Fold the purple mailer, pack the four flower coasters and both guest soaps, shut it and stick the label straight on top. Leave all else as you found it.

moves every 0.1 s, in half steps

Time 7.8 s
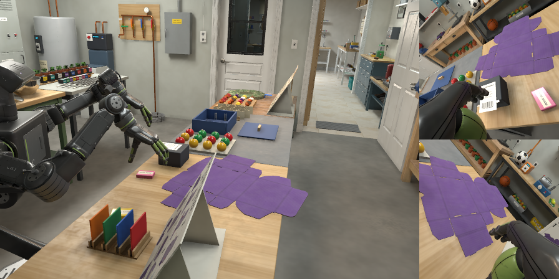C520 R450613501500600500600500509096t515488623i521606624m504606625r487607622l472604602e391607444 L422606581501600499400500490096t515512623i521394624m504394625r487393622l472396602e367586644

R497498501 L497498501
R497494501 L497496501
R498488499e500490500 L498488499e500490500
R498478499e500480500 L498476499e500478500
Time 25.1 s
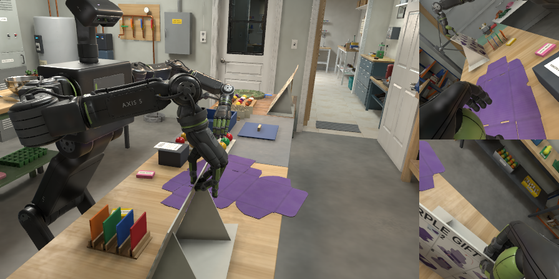C520 R497588415468594505593533485000t516534622i521546624m503546624r488547620l472588610e416550401 L513621596495598482519518596057t515489625i521417625m504417625r488417622l473418611e455557648

Ll499496498
Rr500499500 Ll499496498
R497494501 Ll499497498
R496482500499502497500 Ll499497498
R492468498500504496500e488484497 Ll499497498
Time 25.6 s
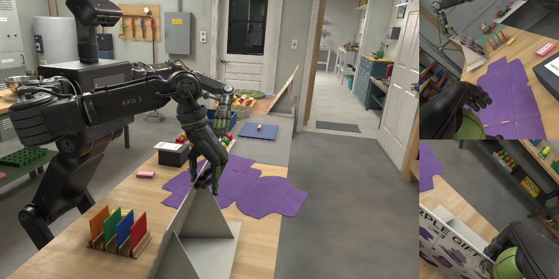C520 R497586415469595505594531484000t516534622i521546624m503546623r488546620l472588610e416549401 L513622596495598482519518597057t515489625i521417625m504417625r488417622l473418611e455557648

R483468490499512495500 Ll499496498
R476476481499520495500 L496496500l499496498
R467486473499530497500 Ll499496498
R462492470499536497500 Ll499496498
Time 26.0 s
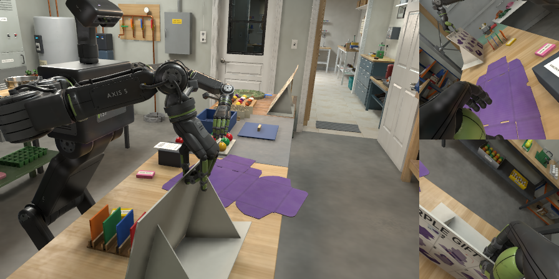C520 R491582411473596509590528468000t516534622i521546624m503546623r488546620l472588610e410547399 L513621596495598482519518597057t515489625i521417625m504417625r488417622l473418611e455557648

R462496470499536497500t502528488m502491495r501498500 Ll499497498
R464496471498536499500 Ll499497498
R465496472498536499500 Ll499497498
R466498475500536500500 Ll499496498
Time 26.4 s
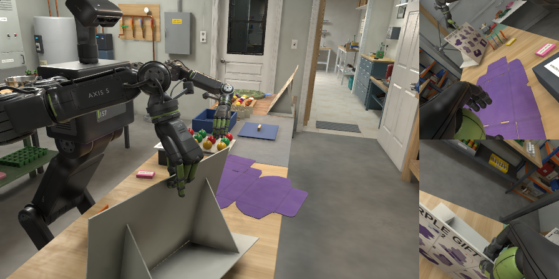C520 R485582405478597514581526447000t516534623i521546624m505545624r489545621l472588610e402548397 L513621596495598482519518597057t515489625i521417625m504417625r488417622l473418611e455557648

R466498475500538500500 Ll499496498
R469496474500538500500 Ll499496498
R471496475499538502500 Ll499496498
R472496476499538502500e485492498 Ll499497498
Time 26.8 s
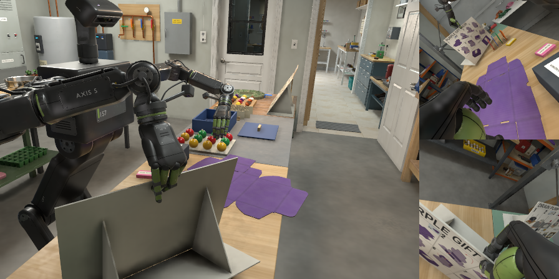C520 R478582399484597520559526424000t516534623i521546624m506545624r489545621l472588610e397548396 L513621596495598482519518597057t515489625i521417625m504417625r488417622l473418611e455557648

R476496478500536500500 Ll499497498
R477496477500536500500 Ll499497498
R478498478499538502500 Ll499496498
R480498479499538502500 Ll499496498
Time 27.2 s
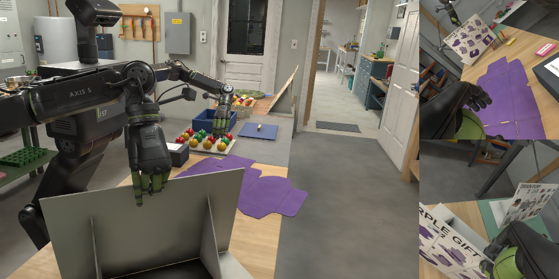C520 R474582395489597524539526412000t516534623i521546624m506545624r489545621l472588610e395547395 L513621596495598482519518597057t515489625i521417625m504417625r488417622l473418611e455557648

R481498477500538500500 Ll499496498
R485496475500538500500 Ll499496498
R488496474500536500500 Ll499497498
R489496475500536500500 Ll499497498
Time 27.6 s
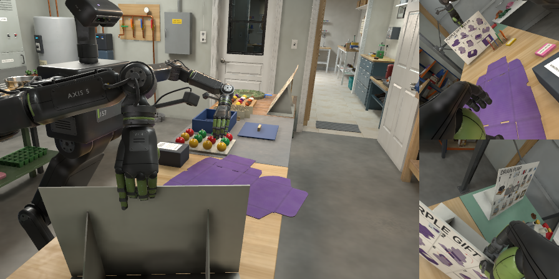C520 R472582390497597526512526404000t516534623i521546624m506545624r489545621l472588610e395547395 L513621596495598482519518597057t515489625i521417625m504417625r488417622l473418611e455557648

R490496473500538500500 Ll500497498
R492496474500536500500 Ll499496498
R493496473500536500500 Ll499496498
R493496473499536502500 Ll499496498
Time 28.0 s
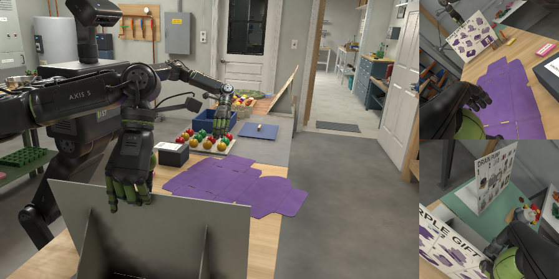C520 R470582383505597526482526405000t516534623i521546624m506545624r489545621l472588610e397547396 L513621596495598482519518597057t515489625i521417625m504417625r488417622l473418611e455557648

R496496484500524500500i497481490m500491494r500498499e512492503
R496498495500508500500 Ll499497498
Ll499497498
Ll499497498
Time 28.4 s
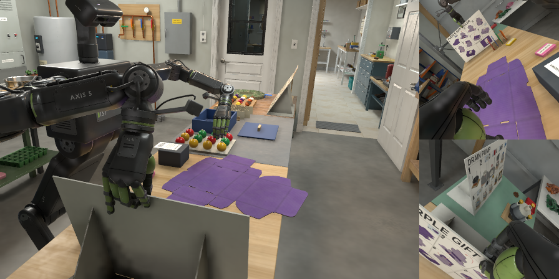C520 R470582382506597525475526407000t516533623i521545624m504545623r488545620l472588610e398547396 L513621596495598482519518597057t515489625i521417625m504417625r488417622l473418611e455557648

Ll499496498
Ll499496498
R499500495 Ll499496498
R494508482501500498500 Ll499496498
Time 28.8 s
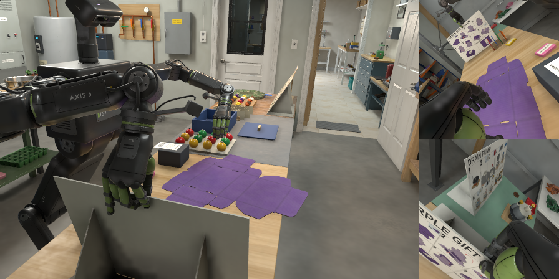C520 R470583381506597525475526407000t516533623i521545624m504545623r488544620l472588610e398547396 L513621596495598482519518597057t515489625i521417625m504417625r488417622l473418611e455557648

R489514472504500498500 Ll499497498
R487514467 Ll499497498
R488512465505500499500 Ll499497498
R488510465505500499500 Ll499496498
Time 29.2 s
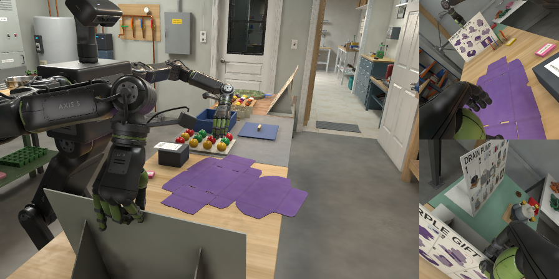C520 R468586375507596528476529407000t516533623i521545624m503545623r488545620l472588610e396548395 L513621596495598482519518597057t515489625i521417625m504417625r488417622l473418611e455557648

R488512465505500499500i497482490m502491493 Ll499496498
R490514466504500498500 Ll499496498
R491516469504500498500 Ll499496498
R491520469505500499500 Ll499497498
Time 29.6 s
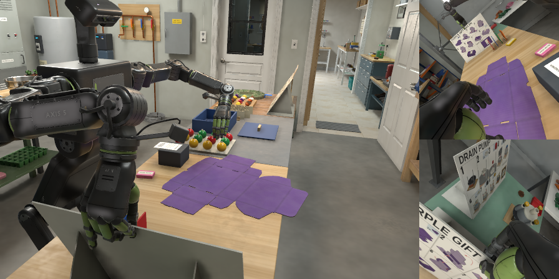C520 R466590366509594532476533409000t516533623i521545624m504545623r488545620l472588610e395550395 L513621596495598482519518597057t515489625i521417625m504417625r488417622l473418611e455557648

R491518476 Ll499497498
R496510491 Ll499497498
R500506500 Ll499496498
Ll499496498
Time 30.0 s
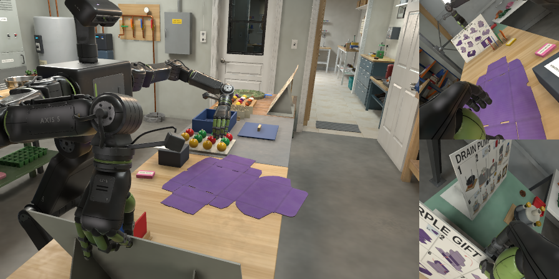C520 R466591364509594533476534409000t516533623i521546624m504545623r488545620l472588610e395550395 L513621596495598482519518597057t515489625i521417625m504417625r488417622l473418611e455557647

Ll499496498
Rt501516495i498490495m501494497r500499499 Ll499496498
Rt500502500i500499500m500499500r500499500 Ll499497498
Rt500498500i499502501m500502500r500502500l500502499 Ll499497498
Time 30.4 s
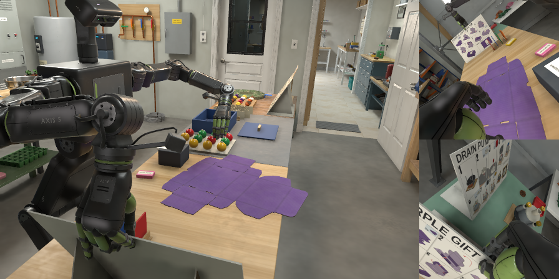C520 R466592364509594533476534409000t517532623i524546624m504546624r488545621l472588610e395551395 L513621596495598482519518597057t515489625i521417625m504417625r488417622l473418611e455557648

R498500503t499497500i496504501m499504500r500505500l500504499 Ll499497498
Rt499494499i499509500m499512501r499514502l500507498 Ll499496498
Rt499494501i500516500m500512501r499514501l500505498 Ll499496498
Rt499499501i500515499m500511501r500509501l500501500 Ll499496498
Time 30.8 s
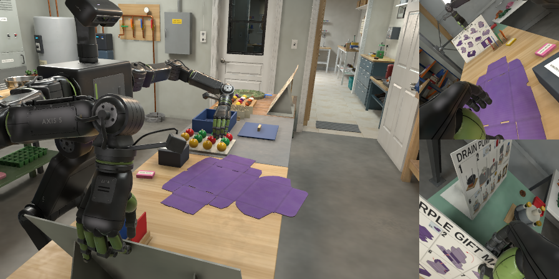C520 R466592364508594533476534409017t515526623i522559625m504558624r487558622l472593608e395551395 L513621596495598482519518597057t515489625i521417625m504417625r488417622l473418611e455557648

Rt499504501i499514498r500505500l501496501 Ll499496498
Rt500499501i499511500m500510501r500505499l501499501 Ll499497498
Rt500497500i500505501r500510500 Ll499497498
Rr500508500l500498501 Ll499497498
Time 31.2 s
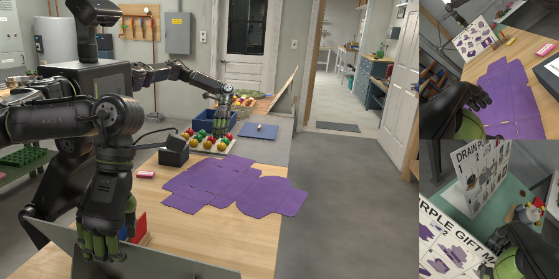C520 R466592364508594533476534409028t515526624i521571625m504568625r488566621l472591608e395551395 L513621596495598482519518597057t515489625i521417625m504417625r488417622l473418611e455557648

Rt500498500i500498501l500494501 Ll499496498
R497482501497500501500t500493500i500505500m500507500r500508500l500499500 Ll499496498
R499450502489500503500l500500499 Ll499496498
R503428511482498503500t500490500i500510500m500510500r500510500l500505499e507470504 Ll499496498
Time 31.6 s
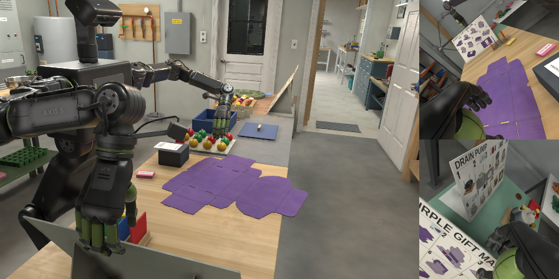C520 R466585364507596528476529407040t515520624i521574625m504575625r488575622l472589609e395549395 L513621596495598482519518597057t515489625i521417625m504417625r488417622l473418611e455557648

R508428526479490504500r500507500l500500501 Ll499497498
R518448548482478503500t500495500l500497501 Ll499497498
R531478577485462502500 Ll499497498
R541500599486450501500 Ll499496498
